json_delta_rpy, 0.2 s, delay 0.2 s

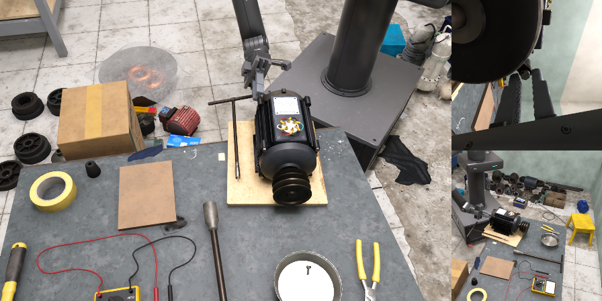R 509 -97 159, 82 57 0, -17 24 96, 15. Camera 1180 293 871, -50 -38 -78, -59 81 -1

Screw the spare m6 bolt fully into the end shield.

{"arm": {"position": {"x": -0.6, "y": 0.6, "z": 1.5}, "rotation": {"roll": -15.8, "pitch": -10.7, "yaw": 1.4}}}
